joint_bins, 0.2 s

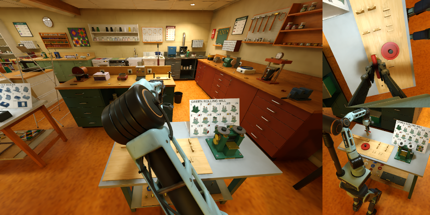R joints -62 42 -60 87 38 73 78, 519 215 196, 0 1 -100, -99 -16 0, 13. Torso joints 339. Base. Camera 9 143 676, 84 8 -54, 9 -100 0

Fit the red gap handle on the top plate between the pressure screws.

139 119 125 135 121 128 113 13 128 128 128 128
